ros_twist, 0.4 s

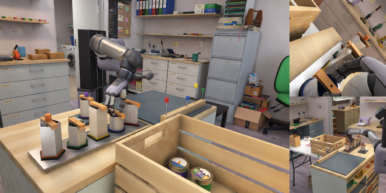R 404 -682 84, 3 -2 -100, -35 -94 1, 28, tips 12 19 104, 20 60 105, 5 60 105, -9 34 53. Base. Camera 691 -1290 340, -28 92 -28, 95 31 5

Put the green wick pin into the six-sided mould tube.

twist: {linear: {x: 0.034, y: 0.051, z: 0.127}, angular: {x: 0.00, y: 0.00, z: 0.14}}
gripper: {position: 0.027}
thumb: {thumb_x: 0.000, thumb_y: 0.000, thumb_z: 0.000}
index: {index_x: 0.000, index_y: -0.003, index_z: 0.001}
middle: {middle_x: 0.000, middle_y: 0.000, middle_z: 0.000}
ring: {ring_x: 0.000, ring_y: -0.001, ring_z: 0.003}
cmd_vel: {linear: {x: 0.000, y: 0.000}, angular: {z: 0.000}}
